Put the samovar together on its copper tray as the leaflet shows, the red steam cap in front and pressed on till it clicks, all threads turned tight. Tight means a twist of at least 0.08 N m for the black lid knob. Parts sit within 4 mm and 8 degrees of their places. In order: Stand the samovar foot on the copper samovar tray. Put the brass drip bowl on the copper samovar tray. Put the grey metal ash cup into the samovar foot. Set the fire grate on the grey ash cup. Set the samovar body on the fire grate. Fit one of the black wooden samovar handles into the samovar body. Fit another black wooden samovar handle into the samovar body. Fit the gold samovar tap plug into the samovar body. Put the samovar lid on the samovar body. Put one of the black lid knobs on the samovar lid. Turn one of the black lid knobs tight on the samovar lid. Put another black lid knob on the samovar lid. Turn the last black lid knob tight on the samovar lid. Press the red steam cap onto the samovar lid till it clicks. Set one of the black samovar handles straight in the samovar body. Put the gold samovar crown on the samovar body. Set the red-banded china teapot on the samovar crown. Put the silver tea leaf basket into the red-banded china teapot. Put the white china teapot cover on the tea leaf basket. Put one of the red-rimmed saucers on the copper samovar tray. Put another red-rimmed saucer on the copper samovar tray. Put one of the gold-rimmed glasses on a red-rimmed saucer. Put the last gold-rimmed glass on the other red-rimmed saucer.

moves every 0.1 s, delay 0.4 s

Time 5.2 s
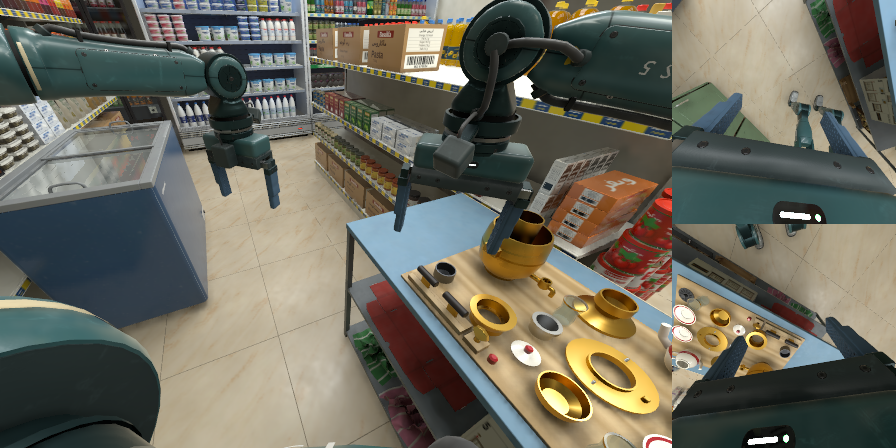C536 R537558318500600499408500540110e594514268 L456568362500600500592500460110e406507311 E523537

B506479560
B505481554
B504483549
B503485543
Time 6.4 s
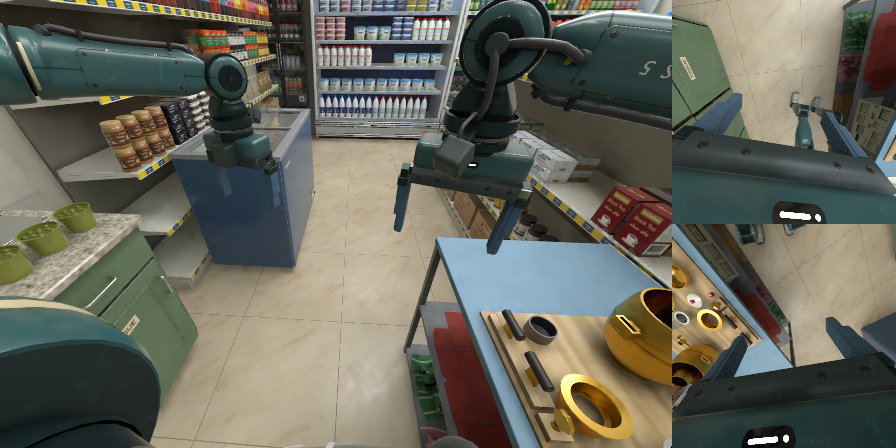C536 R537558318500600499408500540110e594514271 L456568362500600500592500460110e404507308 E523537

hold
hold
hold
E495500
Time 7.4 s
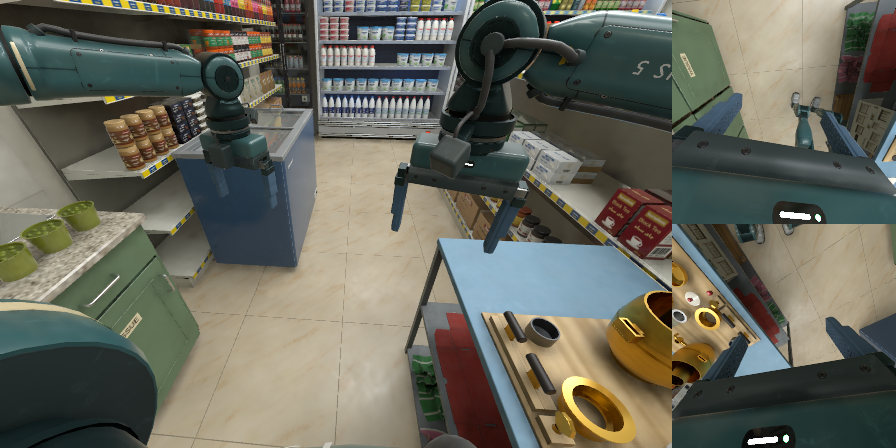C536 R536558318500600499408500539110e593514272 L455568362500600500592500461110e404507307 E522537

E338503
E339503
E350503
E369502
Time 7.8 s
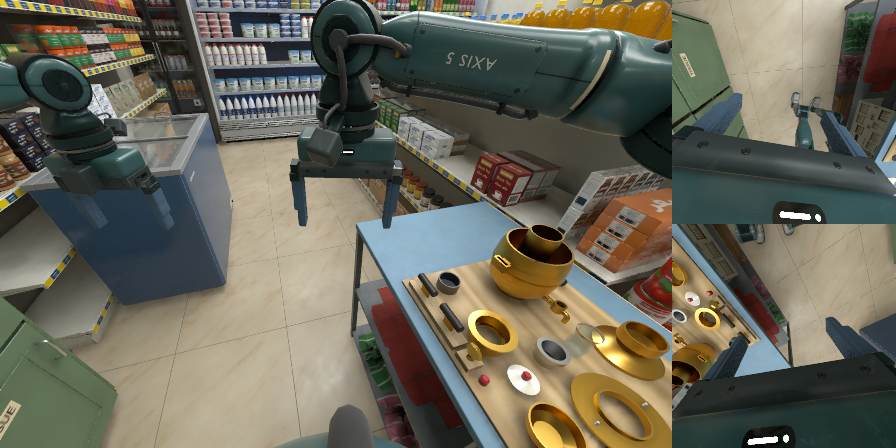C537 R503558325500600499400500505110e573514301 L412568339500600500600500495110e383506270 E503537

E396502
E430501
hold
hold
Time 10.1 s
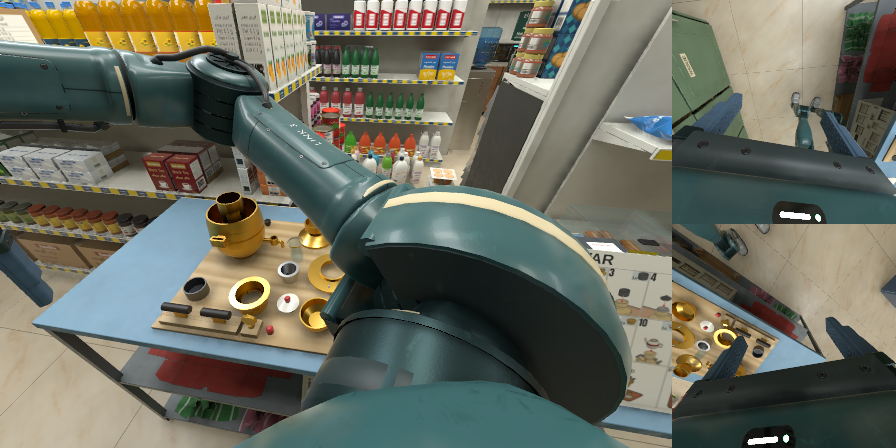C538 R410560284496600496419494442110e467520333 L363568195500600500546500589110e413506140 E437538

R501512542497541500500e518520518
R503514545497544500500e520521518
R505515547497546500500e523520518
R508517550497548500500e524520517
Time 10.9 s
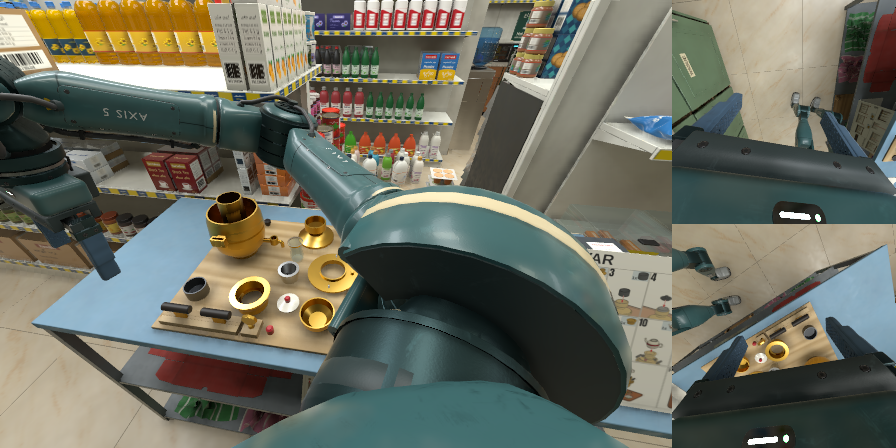C538 R410568315490599495411493545110e481535348 L363568195500600500546500589110e413506140 E437538

R526518552501550500500e531516510
R530518552501551500500e532512509
R533516550502550500500e531511507
R536514549504549501500e530511505
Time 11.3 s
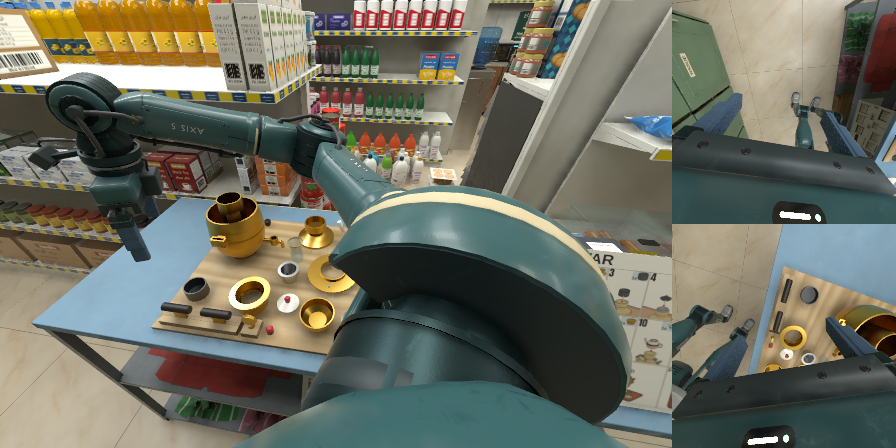C538 R418577340489599501472496596110e492543354 L363568195500600500546500589110e413506140 E437538

R538513546505547501500e530508504
R540512544506546501500e529506503
R540509541506544502500e528504502
R540506538507542502500e527502501
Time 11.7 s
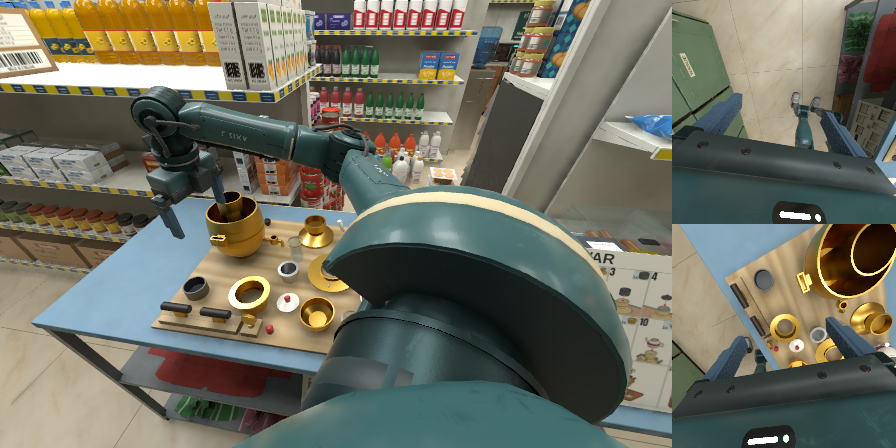C538 R431584362493599510544494590110e505549358 L363567195500600500546500589110e413506140 E437538

R540504535508539502500e525501500
R538503531508536502500e523502499
R536501527509533503500
R533500523509529502500
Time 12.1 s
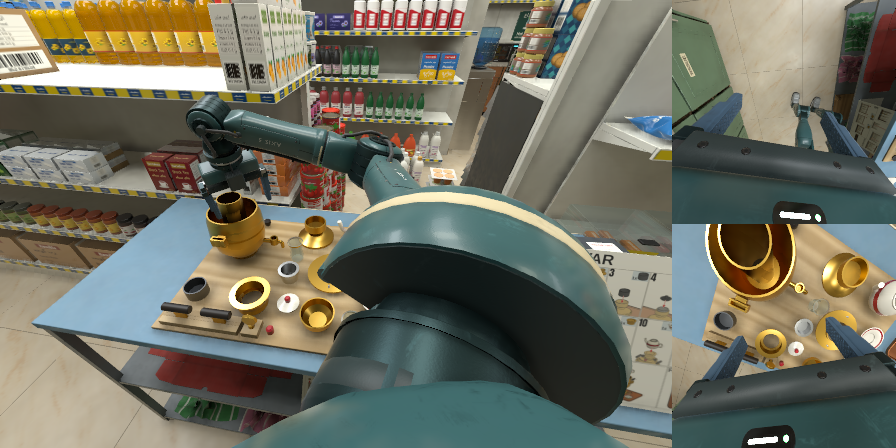C538 R448589380501598521590490543110e518552359 L363568195500600500546500589110e413506140 E437538

R531498521508526502500
R528498518507523502500
R524497515507519502500
R519497511506515501500
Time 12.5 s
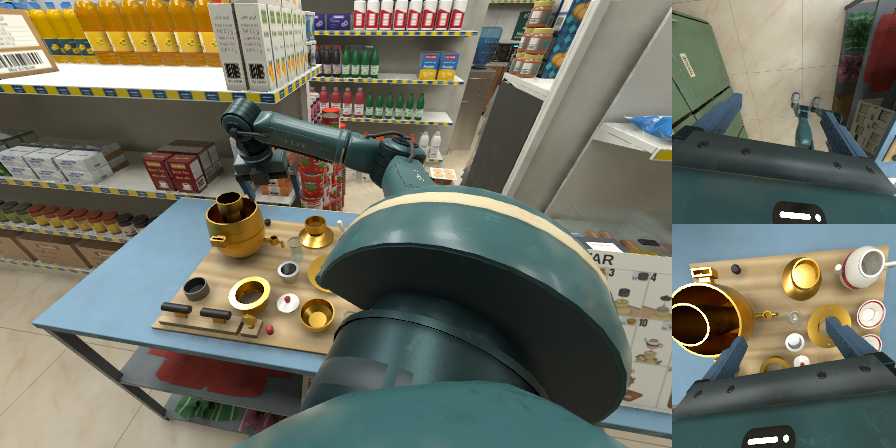C538 R463590392511595530599491492110e528552359 L363568195500600500546500589110e413506140 E437538

R515498509505512501500
R510499506503508501500
R506499504502505501500
hold
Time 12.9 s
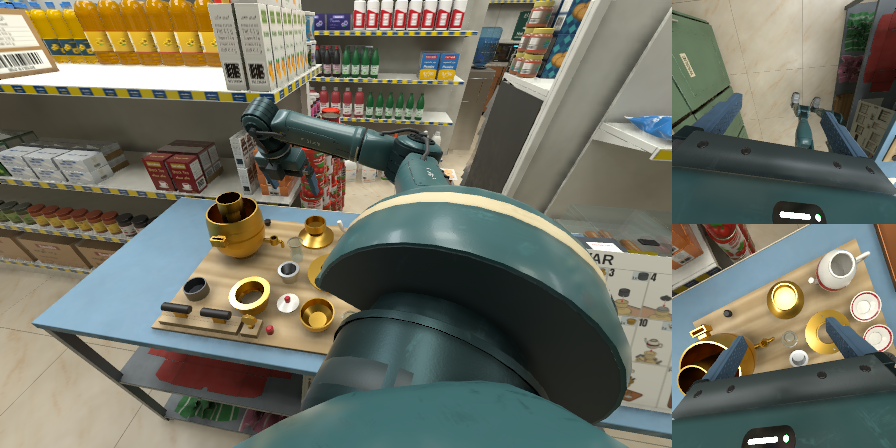C538 R475588399519592535592496461110e534550358 L363568195500600500546500589110e413506140 E437538

hold
hold
R500505502500499499480
R502511506
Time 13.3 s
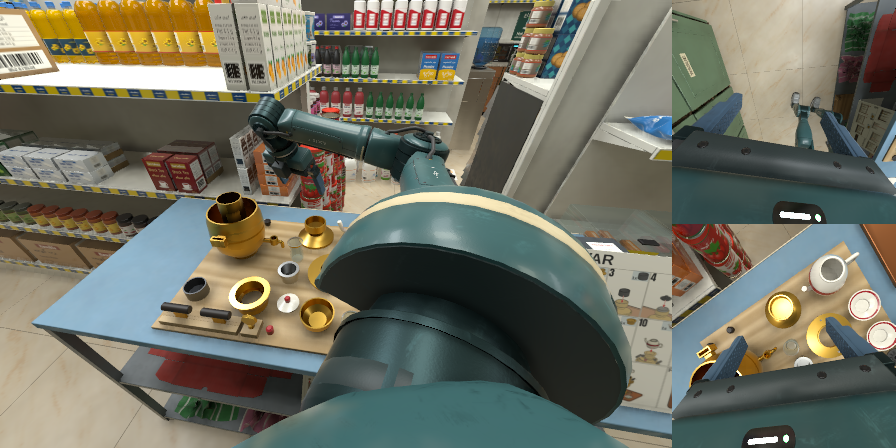C538 R479588402521591537587500450110e537550358 L363568195500600500546500589110e413506140 E437538

R504521511501499499500
R506531516502498499500
R507541520503497499500
R508546523503497499500
R508547523503497499500
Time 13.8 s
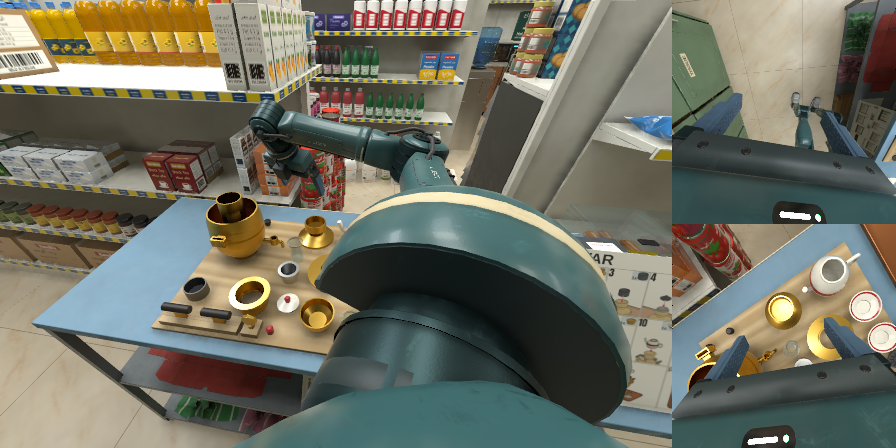C538 R479590403522590537587499451101e537550358 L363568195500600500546500589110e413506140 E437538

R507544520503497499500
R506536516503498499500
R504528511502498500500
R503519507502499500500
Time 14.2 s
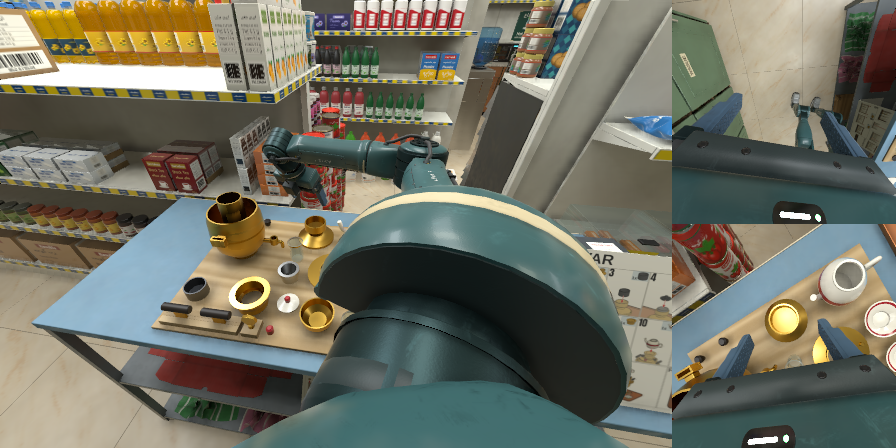C538 R481603409522589540589499454090e538553357 L363568195500600500546500589110e413506140 E437538

R501512504
hold
R499502500
hold
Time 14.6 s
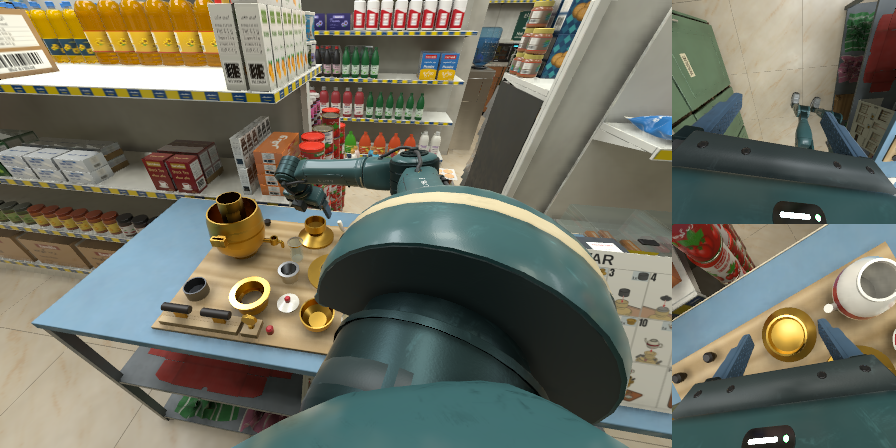C538 R485622418522587544590499457090e536557357 L363568195500600500546500589110e413506140 E437538

R500500500
hold
hold
R499504498500499500500
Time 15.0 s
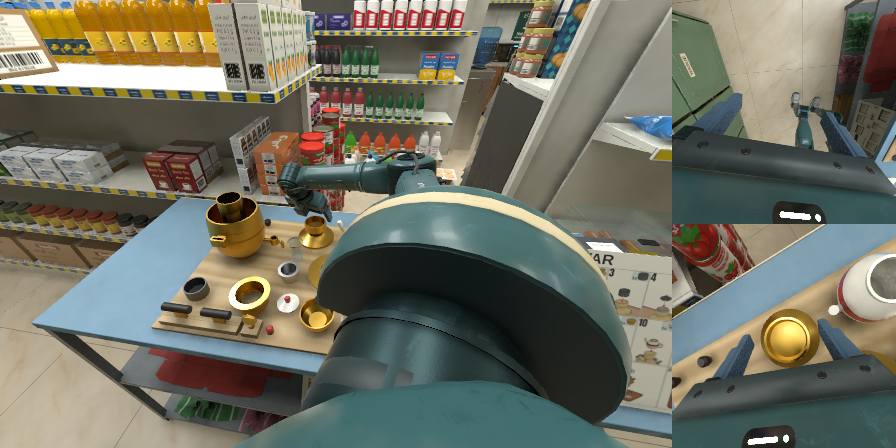C538 R485625419522586545590500457090e535558357 L363568195500600500546500589110e413506140 E437538

R498508497500498500500
R499513498
R500515499
R500516500
R500515500
R500512500
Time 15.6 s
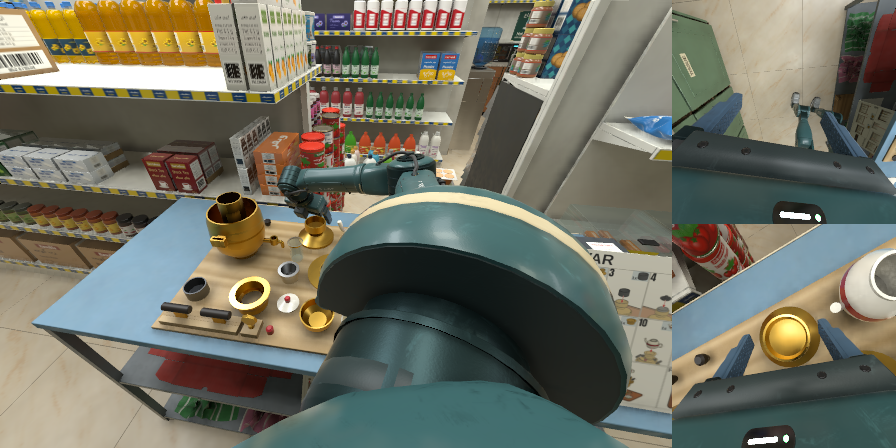C538 R484627418521586546591500459090e535559357 L363568195500600500546500589110e413506140 E437538

R500507500500500500471
R500503500
hold
hold
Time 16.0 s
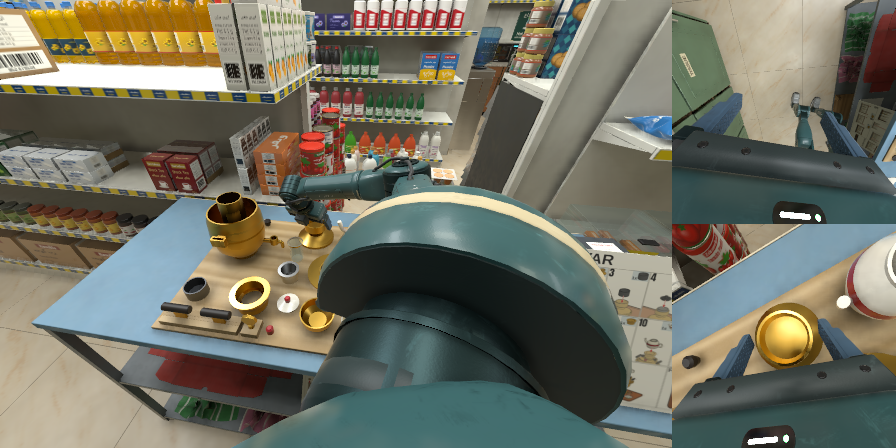C538 R484633418521587546591500459090e534561357 L363568195500600500546500589110e413506140 E437538

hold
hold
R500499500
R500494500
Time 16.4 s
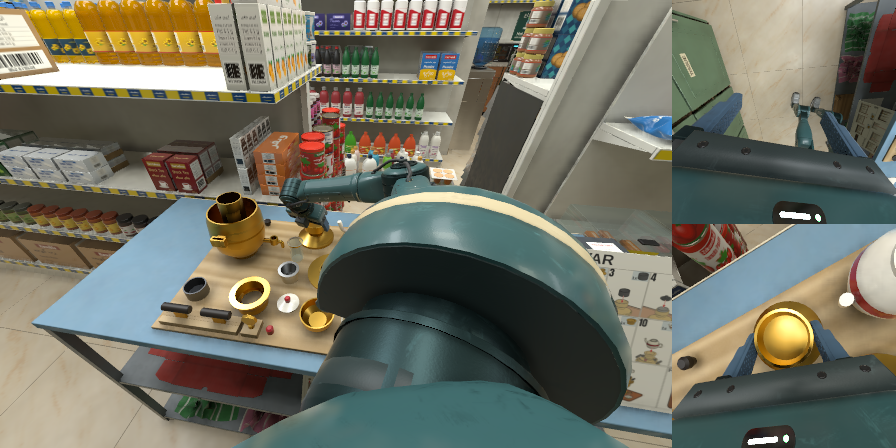C538 R484635418521587546591500459072e533562356 L363568195500600500546500589110e413506140 E437538

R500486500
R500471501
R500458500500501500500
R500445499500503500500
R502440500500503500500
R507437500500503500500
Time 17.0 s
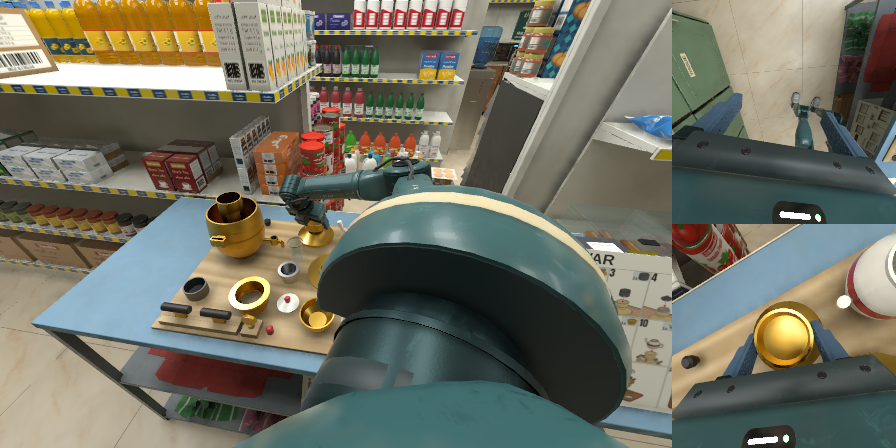C538 R484631418521587545591500459072e534561356 L363568195500600500546500589110e413506140 E437538

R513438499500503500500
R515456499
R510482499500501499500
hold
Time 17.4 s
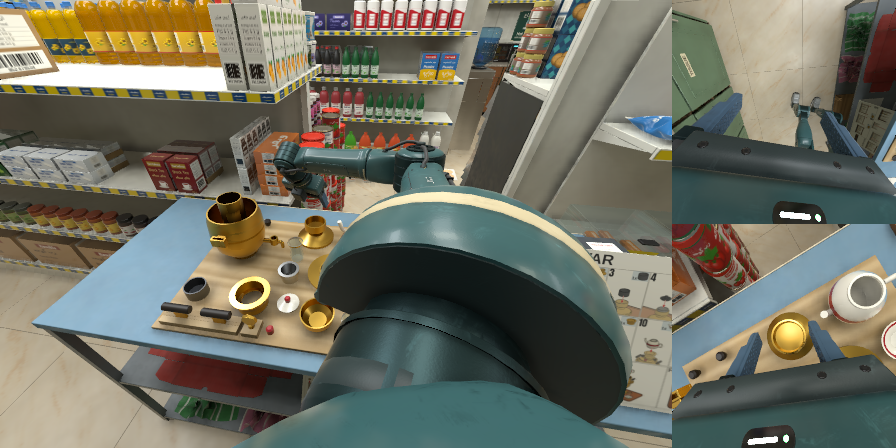C538 R485608418522586545590500456062e538554357 L363568195500600500546500589110e413506140 E437538

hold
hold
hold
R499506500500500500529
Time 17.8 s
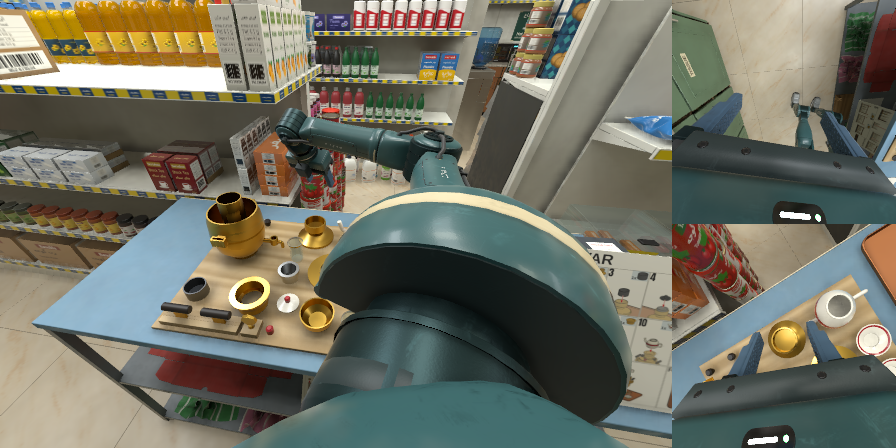C538 R489593418523586545589500454061e542549357 L363568195500600500546500589110e413506140 E437538

R498513501500499500500
R495526501
R493537501500498500500
R492546500
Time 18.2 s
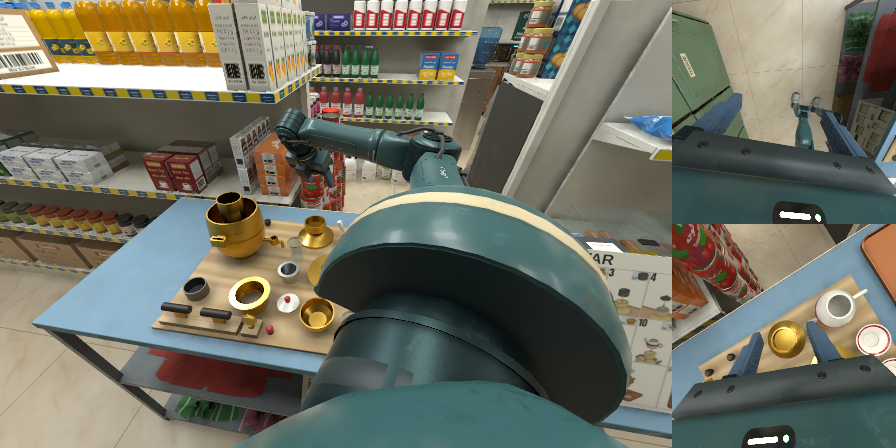C538 R489594418524586545589500454061e542549357 L363568195500600500546500589110e413506140 E437538

R491548500500498500500
R493543501500498500500
R495534501500498501500
R497522500
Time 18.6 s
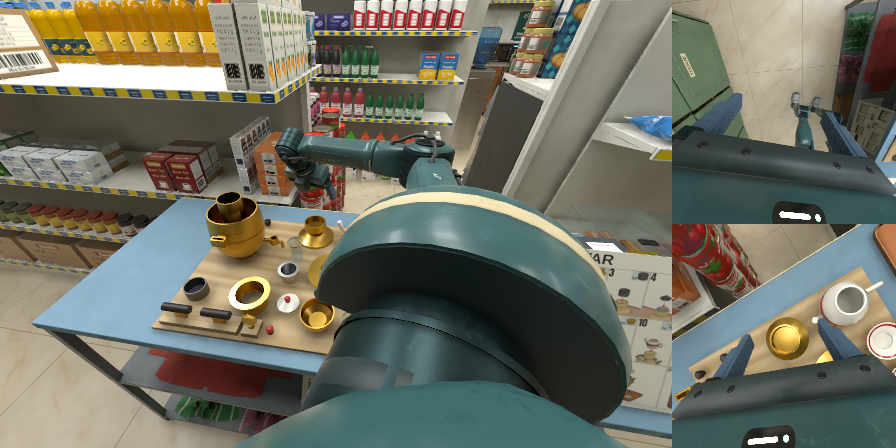C538 R488604418523586545589500455090e540552357 L363568195500600500546500589110e413506140 E437538

R498513499500499500500
R499506499
R500502500
hold
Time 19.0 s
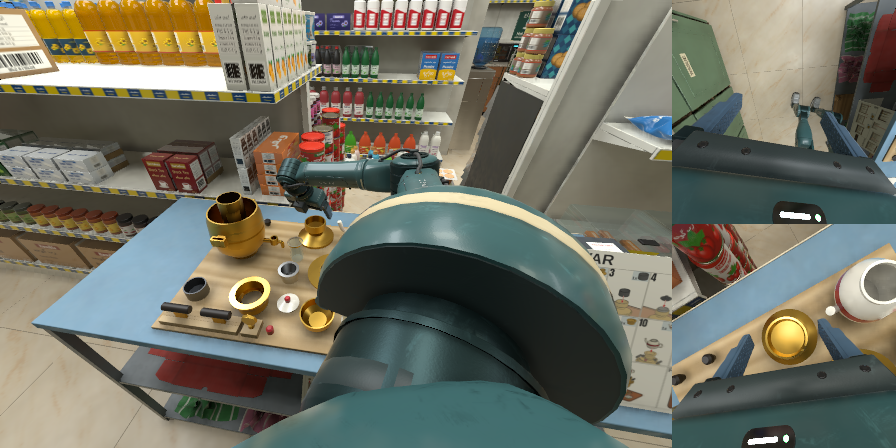C538 R485622418522586545590500457090e536558357 L363568195500600500546500589110e413506140 E437538

hold
hold
R500504501
R500508502
R500512501499500500500
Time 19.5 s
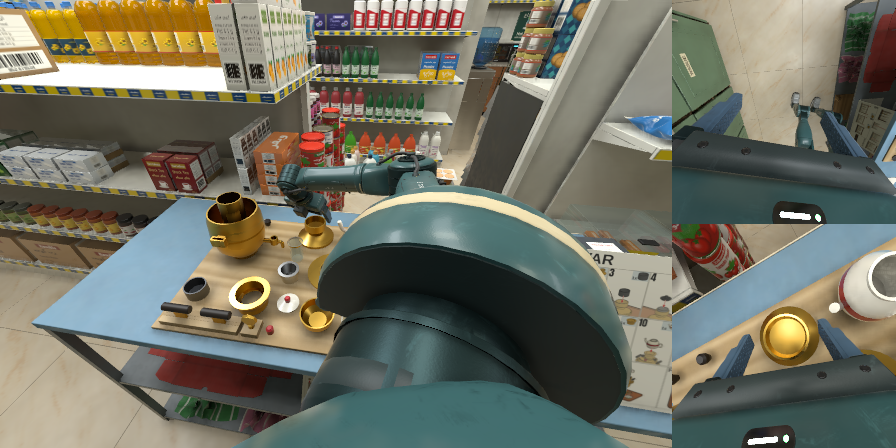C538 R484625418521586546591500458090e536559357 L363568195500600500546500589110e413506140 E437538

R500514500
R499516499
R499515499
R500510500
R500506501
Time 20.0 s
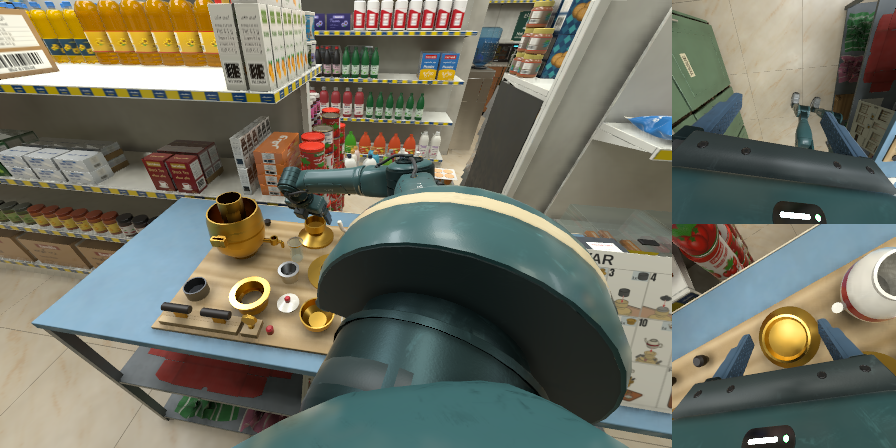C538 R484628419521587545591500458090e535560357 L363568195500600500546500589110e413506140 E437538

R500503500
hold
hold
R500500500500500500471
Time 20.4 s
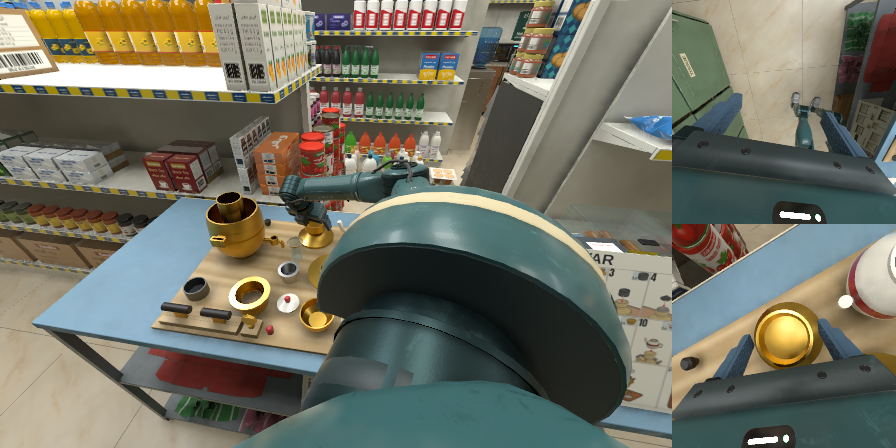C538 R484634418521587545591500458090e533563356 L363568195500600500546500589110e413506140 E437538

R500500500
hold
hold
hold
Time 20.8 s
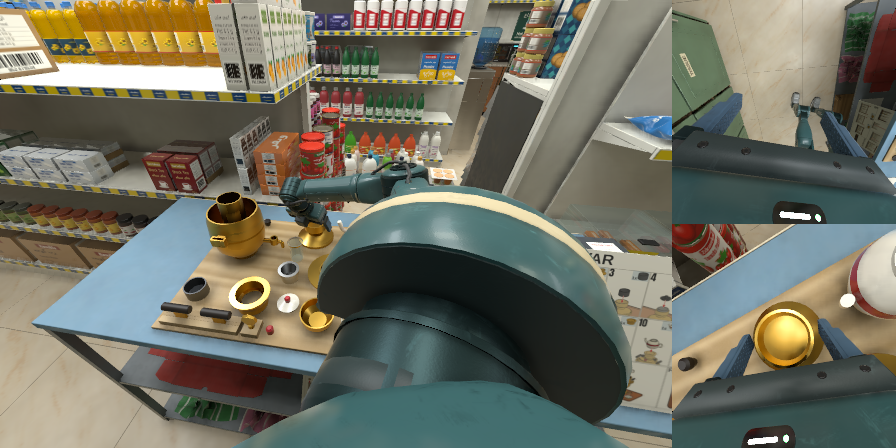C538 R484635418521587545591500458090e533563356 L363568195500600500546500589110e413506140 E437538

hold
R500499500
R500495500
R500489500
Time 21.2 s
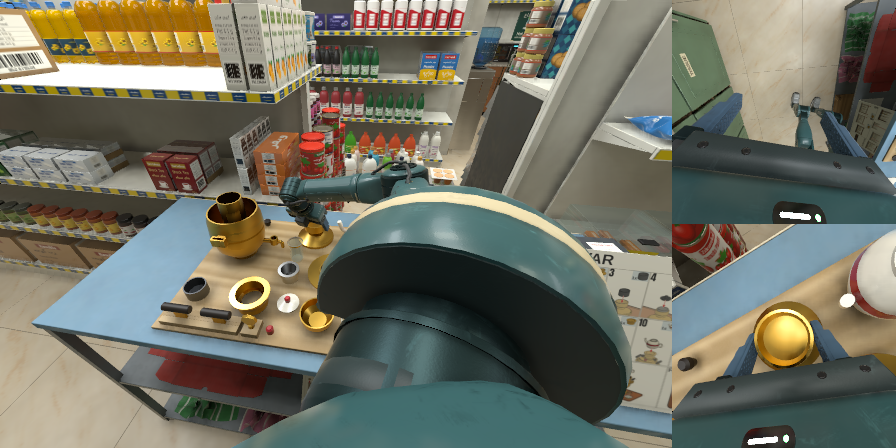C538 R484635418521587545591500458071e533563356 L363568195500600500546500589110e413506140 E437538

R500478501
R500472500
R500478500
hold
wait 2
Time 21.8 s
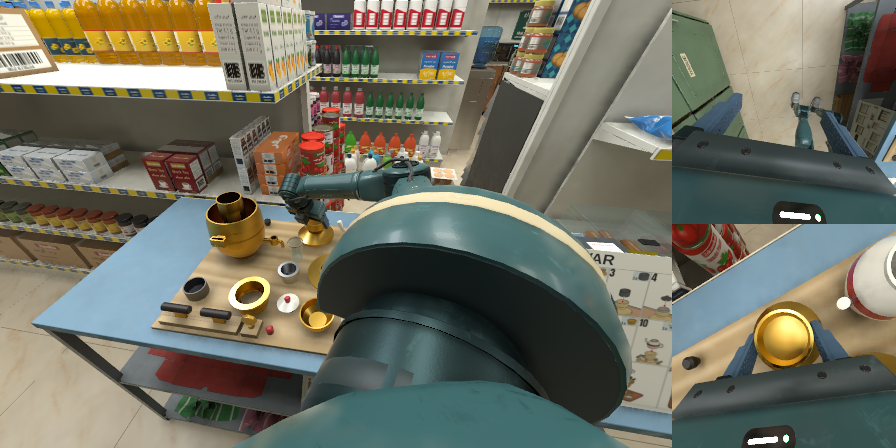C538 R484631418521587545591499458071e534561356 L363568195500600500546500589110e413506140 E437538

R500492499
R500483500
R501469500501501501500
R503457500501502500500
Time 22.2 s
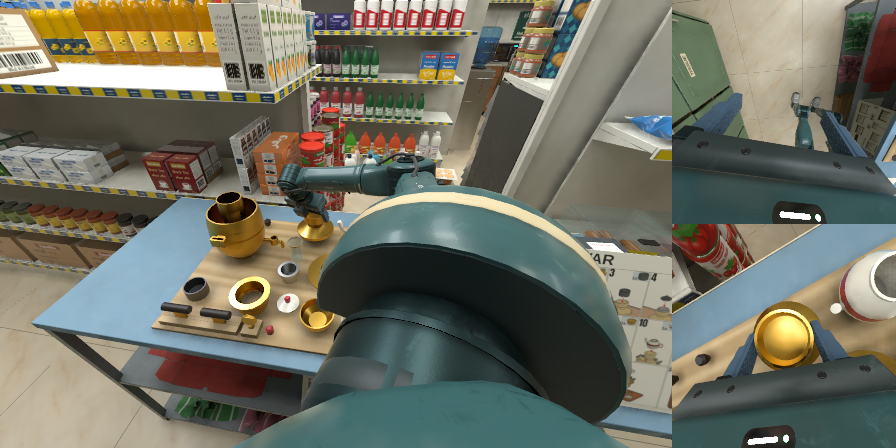C538 R484626418521587545591500458071e535559357 L363568195500600500546500589110e413506140 E437538

R510447499501503500500
R520445498500503500500
R535452497500503500500
R548465496500503500500
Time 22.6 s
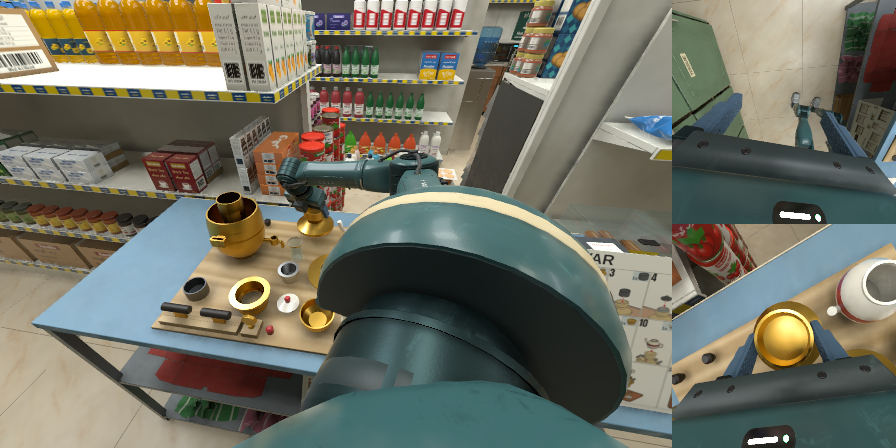C538 R485620418521587545591500458071e537557357 L363568195500600500546500589110e413506140 E437538

R557482495501503499500
R560497494
R562508494500503499500e538466476
R562513494e532472476
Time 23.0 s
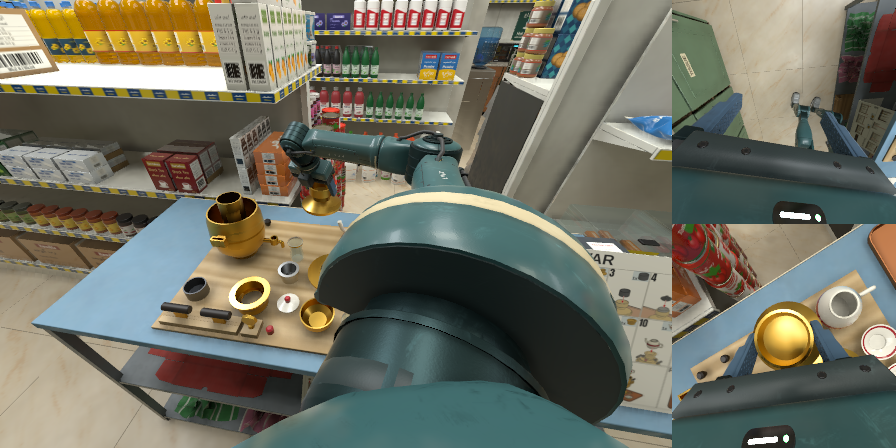C538 R493599418523587544589500454071e545549356 L363568195500600500546500589110e413506140 E437538

R561516494500503500500
R560516494500503500500
R561516494499503499500
R560516494499503499500
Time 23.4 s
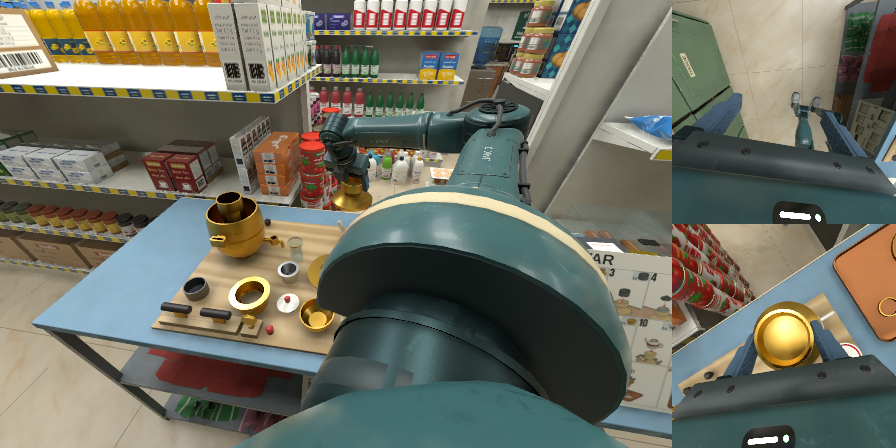C538 R517596416525586544587500451071e562534347 L363568195500600500546500589110e413506140 E437538

R560516495500503500500e513489483
R561516494500503500500e512494485
R561516494500503499500e510497488
R559516494500503499500e508499491
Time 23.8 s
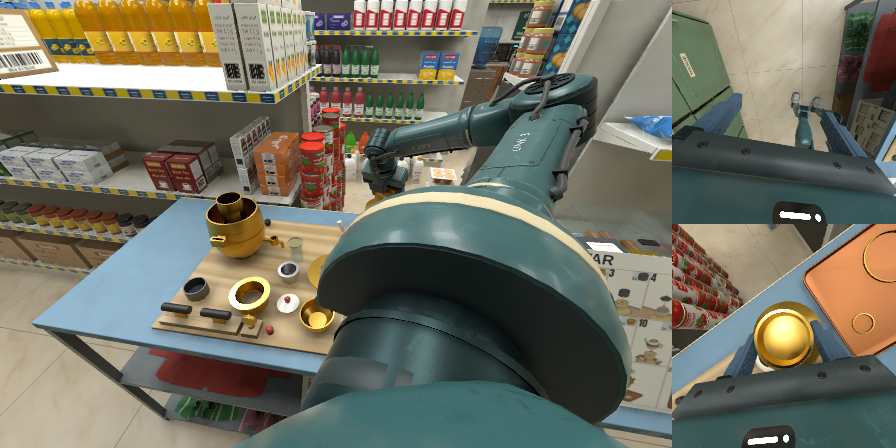C538 R543604413526587542585500447071e572524338 L363568195500600500546500589110e413506140 E437538

R559516494500503500500
R561516494500503500500
R561515494500504499500
R559516494500504499500e507515497
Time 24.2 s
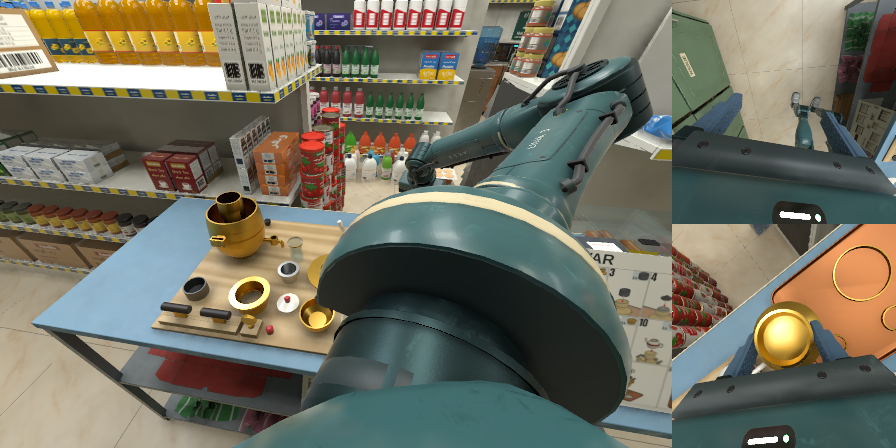C538 R568612411528587541583500444071e577521331 L363568195500600500546500589110e413506140 E437538

R556517494500503500500e509522498
R552517495500502500500e509525497
R542515496500502499500e508526497
R532514496500502499500
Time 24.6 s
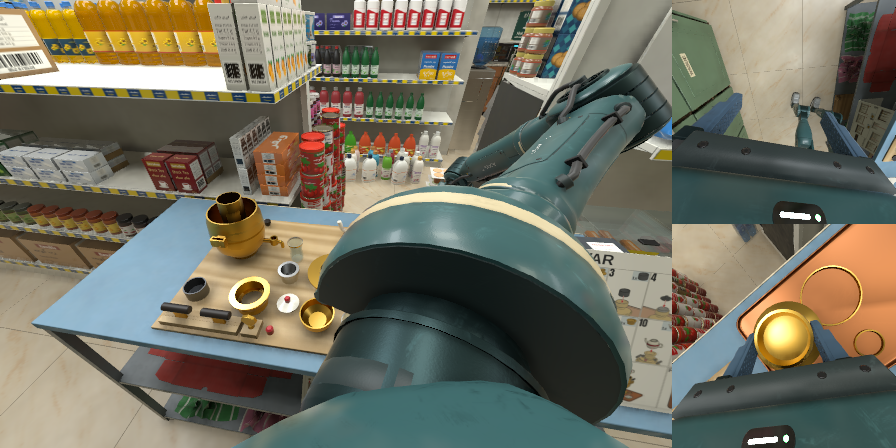C538 R594619409530587540580500440071e579523329 L363568195500600500546500589110e413506140 E437538

R520511497
R511507498500501500500
R503503500
hold
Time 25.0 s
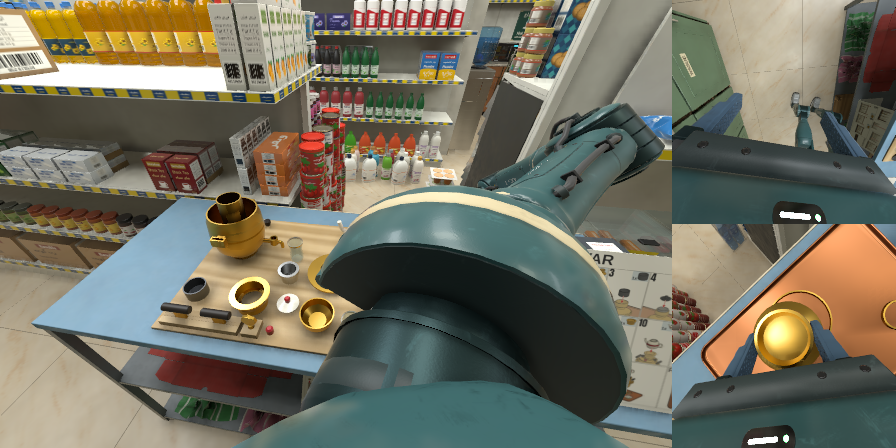C538 R616627406531587539578500437071e583534328 L363568195500600500546500589110e413506140 E437538

hold
hold
hold
R500499500
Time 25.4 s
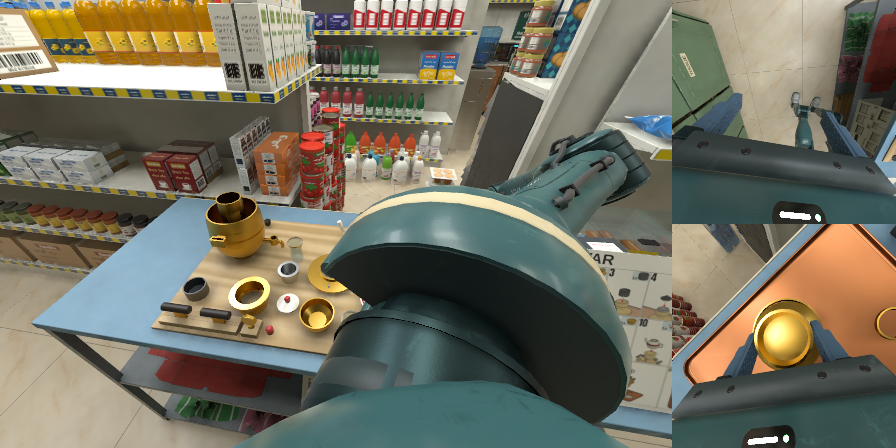C538 R622631406532587538577500436071e584540327 L363568195500600500546500589110e413506140 E437538

R501500501
R501501502
R501501502
R500501503
R501501503
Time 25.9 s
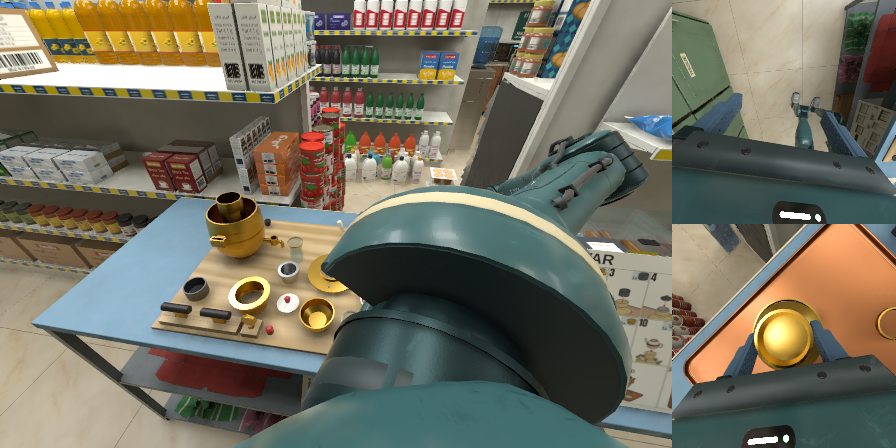C538 R622632406532587538577500436071e584540328 L363568195500600500546500589110e413506140 E437538

R500502502
R500503500
R500502500
R501502499
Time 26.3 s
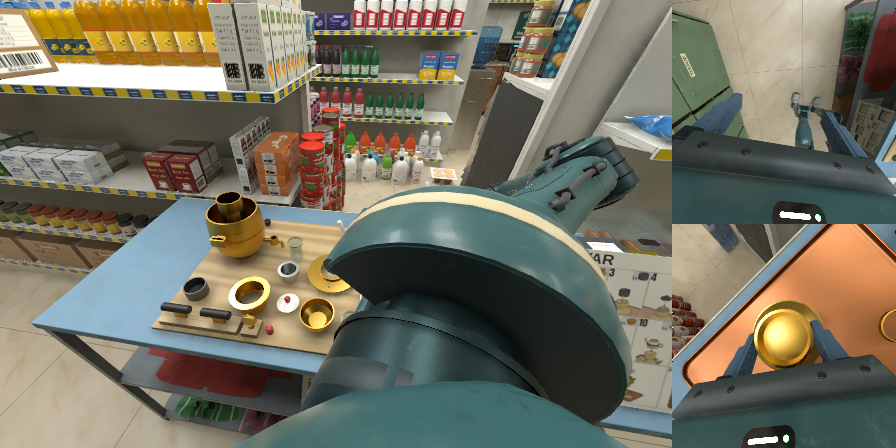C538 R623633407532587538577500436071e583542328 L363568195500600500546500589110e413506140 E437538

R500502499
R499502500
R499501500
R500501500
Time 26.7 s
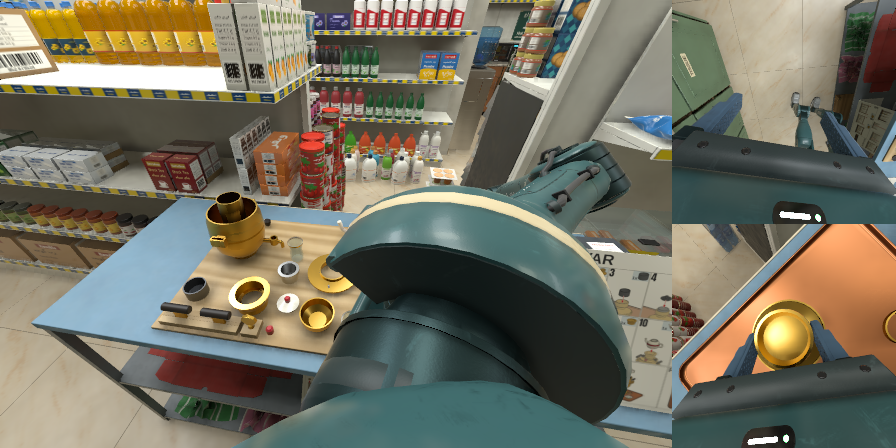C538 R623635407532587538577500436071e583544329 L363568195500600500546500589110e413506140 E437538

R500499500
hold
hold
hold
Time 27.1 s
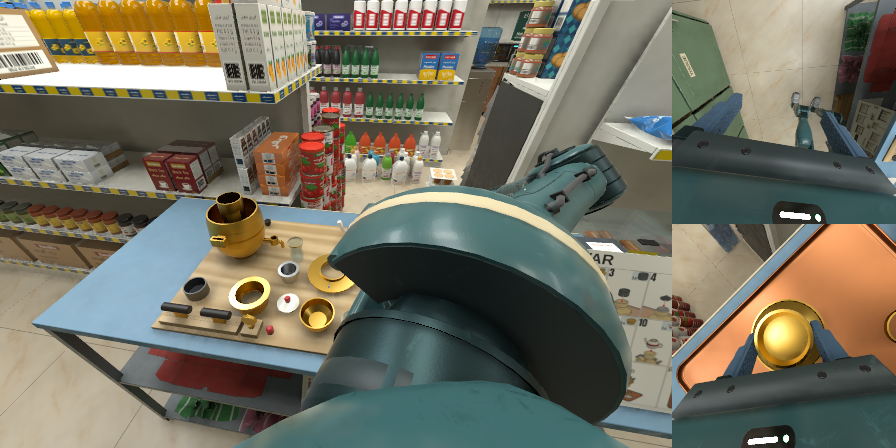C538 R623636408532587538577500436071e583545330 L363568195500600500546500589110e413506140 E437538

hold
hold
R500500500500500500510
R500500500500500500508
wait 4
R500499500
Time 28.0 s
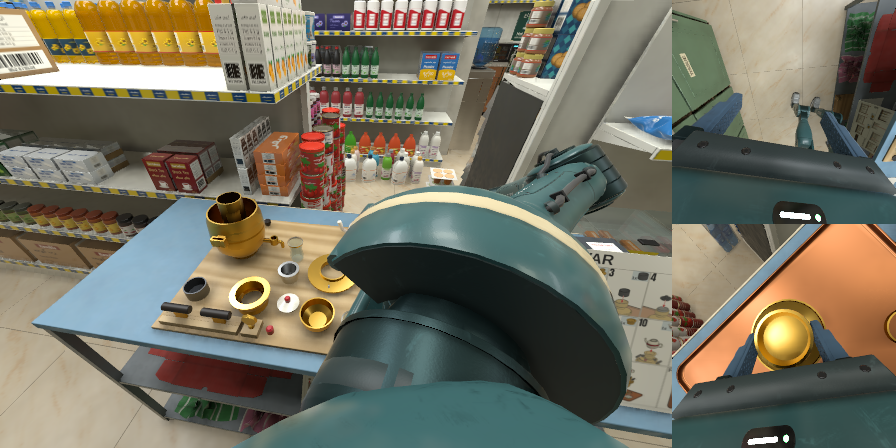C538 R623636407532587538576500436071e583545330 L363568195500600500546500589110e413506140 E437538

R500496500
R500491500
R500483500
R496477498499499501521
R482480491498497501500
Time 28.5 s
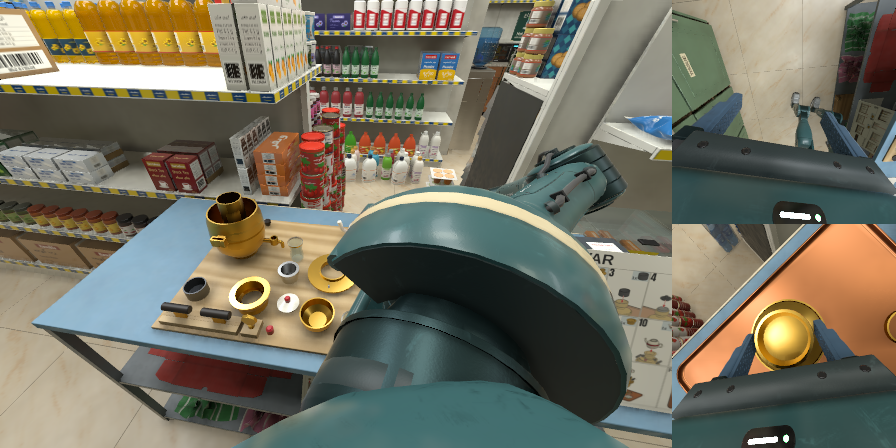C538 R623635408532587538576500436079e583545330 L363568195500600500546500589110e413506140 E437538

R465487483497494502500
R452494476496492503500e501465489
R446498473495491504500e500470490
R442501470495490504500e497472493
